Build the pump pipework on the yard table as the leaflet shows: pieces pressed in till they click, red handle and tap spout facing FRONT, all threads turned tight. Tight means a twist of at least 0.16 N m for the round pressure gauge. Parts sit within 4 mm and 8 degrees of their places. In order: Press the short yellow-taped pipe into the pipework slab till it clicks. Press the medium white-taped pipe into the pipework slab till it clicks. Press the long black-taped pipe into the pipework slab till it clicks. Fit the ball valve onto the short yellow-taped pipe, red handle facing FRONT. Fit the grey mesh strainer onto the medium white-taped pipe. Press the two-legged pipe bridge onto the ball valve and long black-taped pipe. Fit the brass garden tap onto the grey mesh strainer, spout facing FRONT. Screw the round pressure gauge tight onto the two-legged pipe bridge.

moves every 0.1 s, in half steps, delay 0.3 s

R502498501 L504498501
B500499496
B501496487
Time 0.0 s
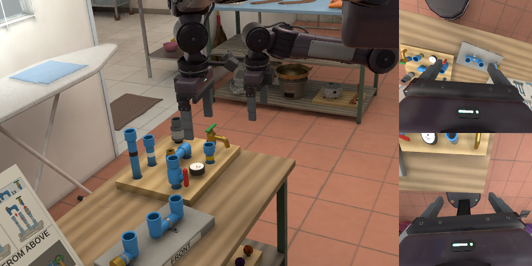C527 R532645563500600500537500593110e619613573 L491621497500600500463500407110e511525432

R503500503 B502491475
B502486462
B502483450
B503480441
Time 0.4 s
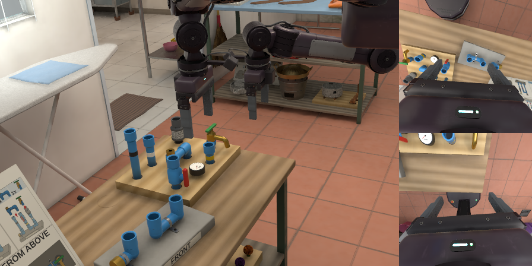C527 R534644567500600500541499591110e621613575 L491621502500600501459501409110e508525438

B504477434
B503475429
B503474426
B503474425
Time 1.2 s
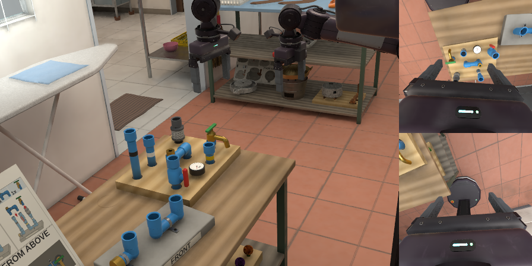C527 R569645613500600500573500568110e652613585 L504621571500600500427500432110e494525503

B503484454
B502488465
B501493478
B501497491
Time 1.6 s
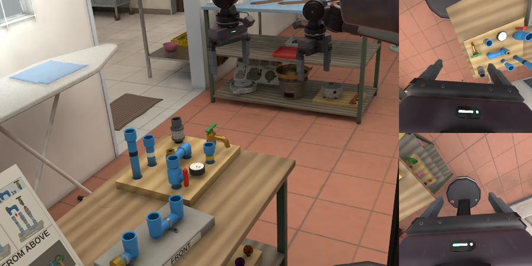C527 R589645627500600500584500554110e666613585 L518621597500600500416500446110e496525532

hold
hold
hold
hold
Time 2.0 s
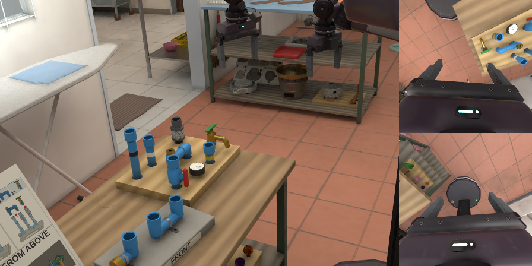C527 R594644630500600500586500551110e669613585 L522621603500600500414500449110e497525539

hold
L496508491500504500460
L485522477500510500460
L474538464500518500460
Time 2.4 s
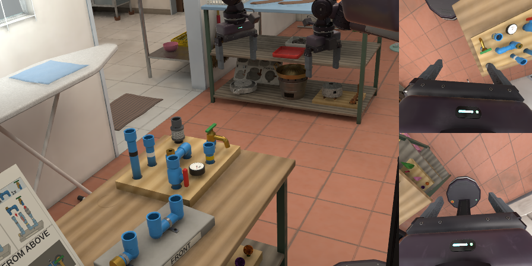C527 R593644630500600500586500551110e669613585 L521621603500600500414500449110e497525539

L468550458500526500500
L468552458500530500500e495530465
L470548459499532502460e495530464
L471546461501532502500e498534462
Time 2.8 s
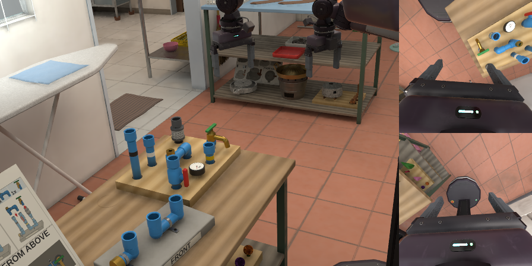C527 R593644630500600500586500551110e669613585 L515629596501600500408501461095e496528533

L472544464502532501500e500530469
L473544462500532500500e500524469
Re495500505 L472544464499532502500e503524474
L470546463499532502500
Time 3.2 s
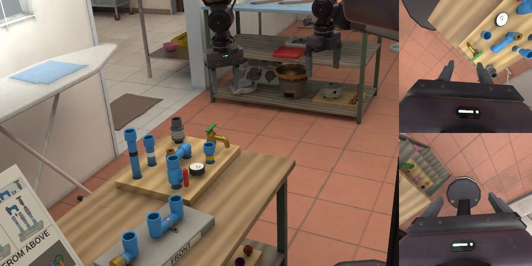C527 R593645630500600500586500551110e669612585 L508640588501600500401501485055e496535524

L470548463500532500500
L471552461502532501500e505520483
L471556461502532501500e504524485
L471560461500528500500
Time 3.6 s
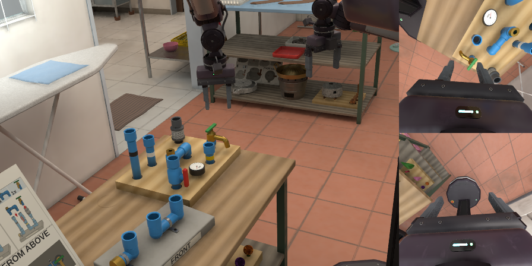C527 R593644630500600500586500551110e669613585 L501651579500600499400500509055e496540519

L476560467500522500500
L487546480501512502500
L496530491e501516502
L501512496e501514502
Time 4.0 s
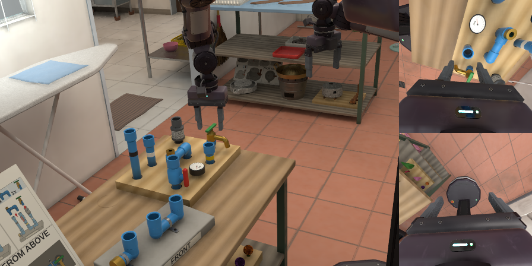C527 R593644630500600500586500551110e669613585 L495664571501600500405501530055e497544517

hold
L502498501500500500500
hold
hold
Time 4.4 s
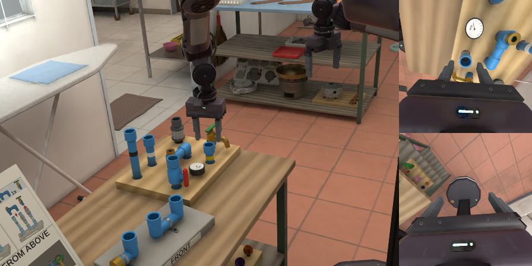C527 R593645630500600500586500551110e669612585 L494669570500600500405500531055e497546517

hold
hold
L504496499
L507494498
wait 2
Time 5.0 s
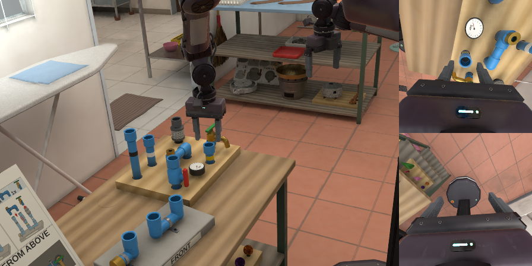C527 R593644630500600500586500551110e669613585 L494669570500600500405500531055e497546517

hold
L502510501
L502522501
L502532501
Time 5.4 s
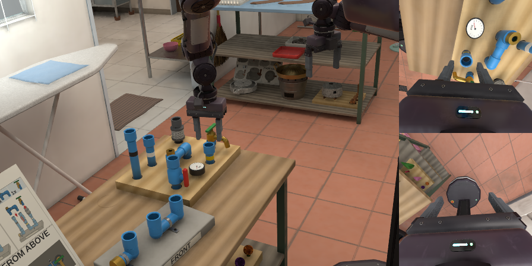C527 R593644630500600500586500551110e669613585 L494668570500600500405500531055e497546517

L502536499
L502532499
L502526499500500500460
L502518499500500500460
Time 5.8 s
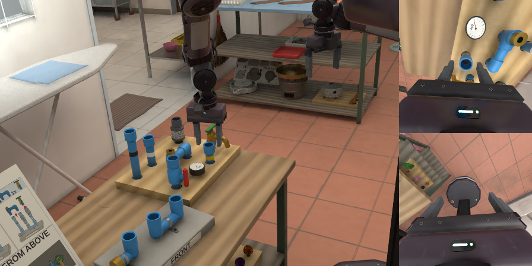C527 R593644630500600500586500551110e669613585 L494675570500600500405500531055e497549521

L504508499500500500460
hold
L502498501
L502498501502500501460
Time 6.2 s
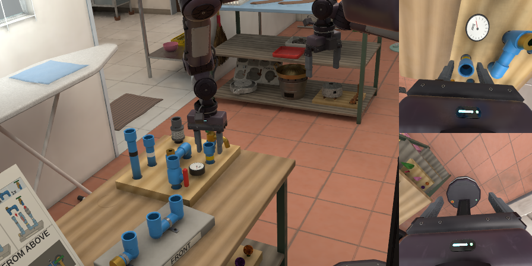C527 R593644630500600500586500551110e669612585 L494680570500600500405500531055e497552523

L502498499500500500490
L502498499500500500490
L502498501500500500490
hold
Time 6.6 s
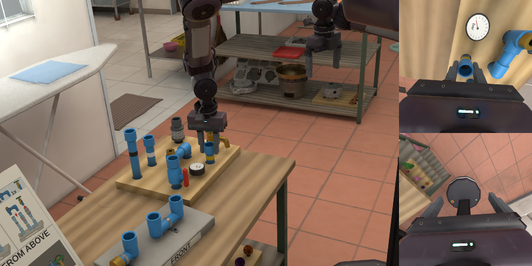C527 R593644630500600500586500551110e669613585 L494680570500600500405500531034e497552523

hold
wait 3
L504480499
L503462497
L503446490
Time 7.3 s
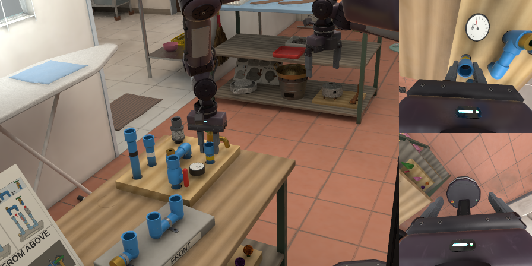C527 R593644630500600500586500551110e669613585 L494680570500600500405500531034e497552523

L504434478
L498434454
L494442430500502500500
L488450414500504500500
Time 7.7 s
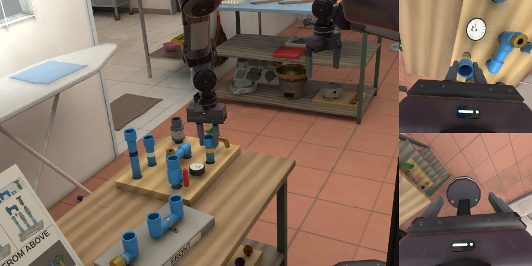C527 R593645630500600500586500551110e669612585 L494669568500600500405500531034e498546515

L482456410500504500500
L477464409500504500500
L474468410500504500500
L470470409498504499500e549488432
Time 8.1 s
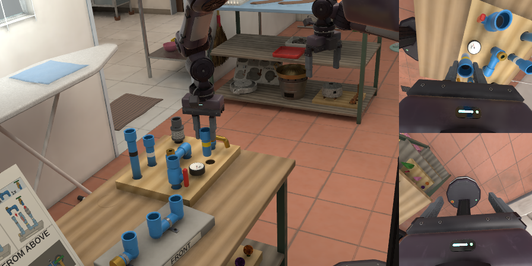C527 R593644630500600500586500551110e669613585 L491658551500600500406500533034e504541495

L468470411498504499500e547492440
L466474408500504500500e544492450
L462476409499504502500e540488459
L460478409499504502500e533492469
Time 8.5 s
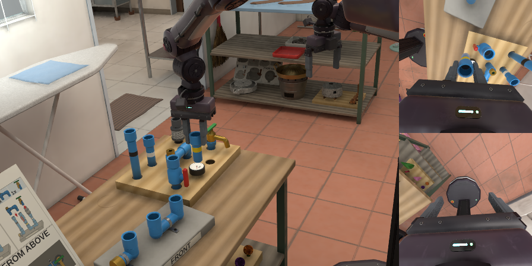C527 R593645630500600500586500551110e669613585 L484651531500600500407500536034e515538479

L460480411500504500500
L457482412500504500500
L455484413498504501500
L455488413498504501500
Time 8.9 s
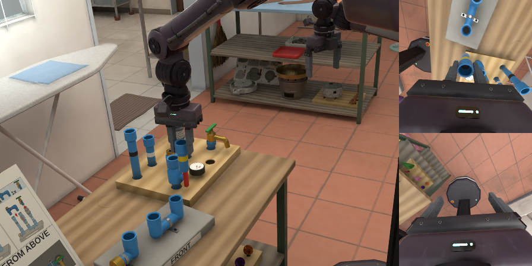C527 R593644630500600500586500551110e669613585 L475647511500600501408500539034e523535471

L455494413e495504505
L457504422500502500500
L462514434
L476520458
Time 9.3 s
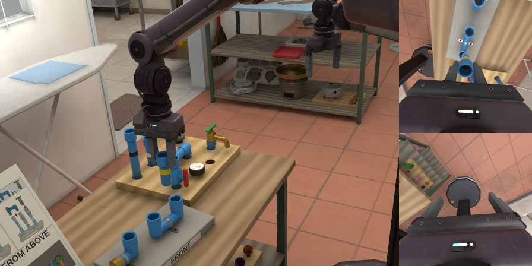C527 R593644630500600500586500551110e669613585 L465644492500600500409500542034e524534471

L491520481
L500512494
hold
hold
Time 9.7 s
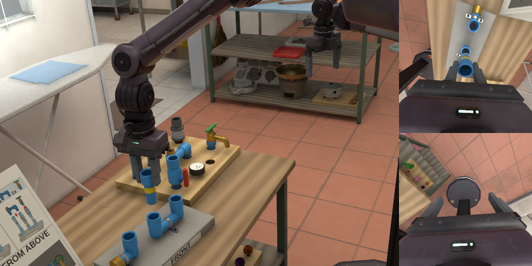C527 R593644630500600500586500551110e669613585 L459649482500600500410500543034e520535474

hold
L502508499
L502520499498500501500
L502524501
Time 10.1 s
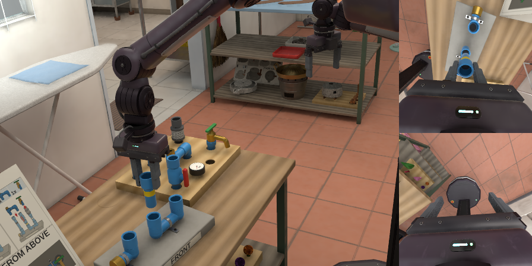C527 R593644630500600500586500551110e669613585 L459649482500600500409500542034e519535474

L502524501
L504524501
L504522499
L502522499
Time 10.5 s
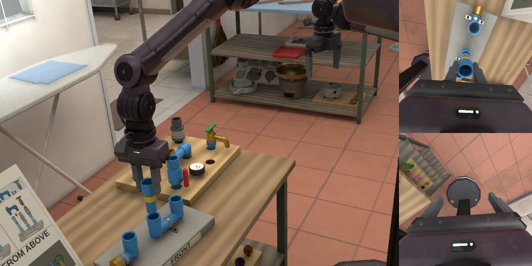C527 R593645630500600500586500551110e669613585 L459655482500600499409500542034e517537477

L502522499
L503522497
L503520497
L502518499
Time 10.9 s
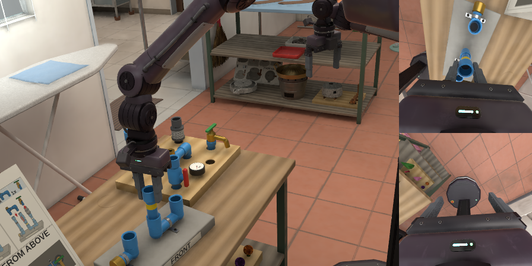C527 R593644630500600500586500551110e669613585 L459660482500600499409500543034e514538480

L503514497e482498520
L501516496
L501520496
L501522496
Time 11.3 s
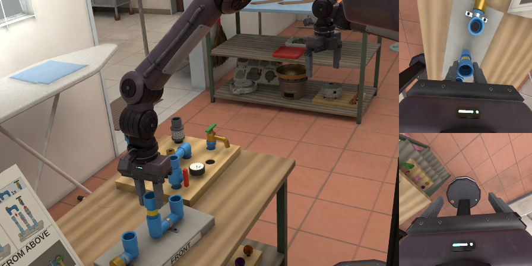C527 R594644630500600500586500551110e669612585 L459663482500600499409500542034e512538483

hold
hold
L503512497
L503504497
L503498497
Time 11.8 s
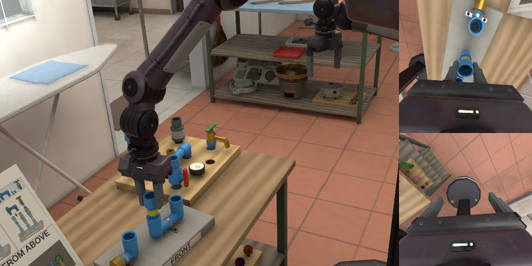C527 R594645630500600500586500551110e669612586 L459663482499600499409500542034e511539484

L503492497e498490501
hold
hold
L503490497
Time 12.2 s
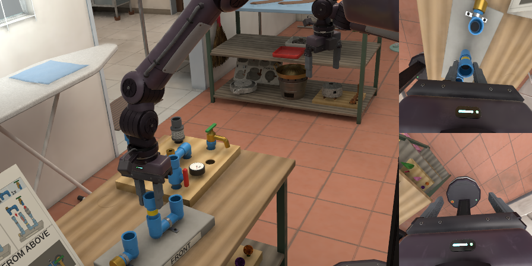C527 R593645630500600500586500551110e669612586 L459663482500600499409500542034e512537483

hold
L503492497498500499520
L503494497
L503496497
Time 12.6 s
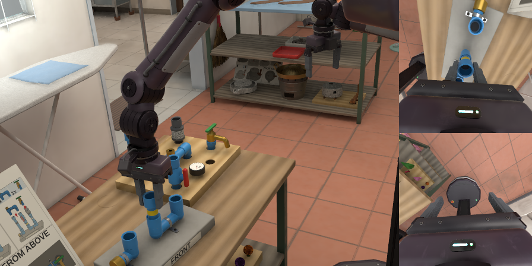C527 R593644630500600500586500551110e669612585 L459663482500600499409500542034e512537483

hold
hold
hold
hold
